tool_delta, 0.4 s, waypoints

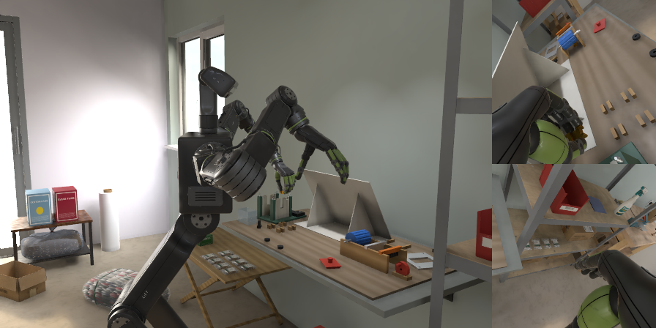R 195 185 1076, 0 100 0, 95 0 -30, 96, tips 15 -12 123, 21 106 124, 4 106 125, -13 107 122, -28 104 102. L 178 401 1943, 5 100 -4, -59 6 81, 12, tips 15 -34 124, 21 -62 125, 4 -61 125, -12 -57 122, -28 -59 109. Base. Camera 571, 0 14 99, 100 0 0

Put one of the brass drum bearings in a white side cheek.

R500500500500500500500t500500500i500500500r500500500 L476551515499500500488t500491497i500506498m500503499r500499500 B500499500
